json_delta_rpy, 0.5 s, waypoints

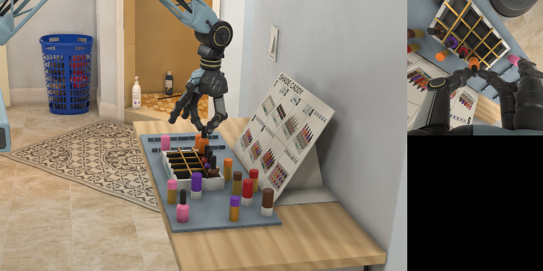R 722 -67 149, -4 6 -100, -52 85 7, 10, tips 0 -18 175, 30 99 175, 0 15 178, -30 99 175. Camera 105 -1649 738, 34 88 -34, 94 -35 4

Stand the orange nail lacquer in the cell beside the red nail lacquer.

{"arm": {"position": {"x": 0.1, "y": -0.2, "z": -43.9}, "grip": 0.00, "thumb": {"thumb_x": 0.0, "thumb_y": 9.9, "thumb_z": -3.8}, "index": {"index_x": 0.0, "index_y": -0.2, "index_z": 0.1}, "middle": {"middle_x": 0.0, "middle_y": -15.9, "middle_z": -6.6}, "ring": {"ring_x": 0.0, "ring_y": -0.2, "ring_z": 0.1}}}
